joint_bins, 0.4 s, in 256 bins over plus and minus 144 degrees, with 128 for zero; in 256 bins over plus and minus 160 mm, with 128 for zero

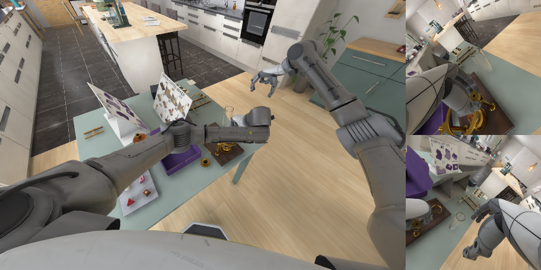R joints 62 40 -33 76 77 -77 -20, 784 -201 335, 0 0 -100, 55 84 0, 74, tips 11 6 134, 25 96 136, 7 96 135, -11 43 72. L joints 63 1 -71 72 25 -102 111, 656 -113 156, 0 0 -100, -82 -57 0, 21, tips 15 -31 134, 26 -68 135, 7 -68 135, -11 -43 71. Torso joints 825. Base. Camera 133 7 737, 62 9 -78, 14 -99 0

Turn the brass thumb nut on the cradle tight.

128 128 128 128 128 128 128 181 128 128 128 128 128 128 128 128 128 128 128 128 129 141 122 141 132 154 99 9 128 123 126 128 131 127 128 130 127 128 128 125 128 128 128 128
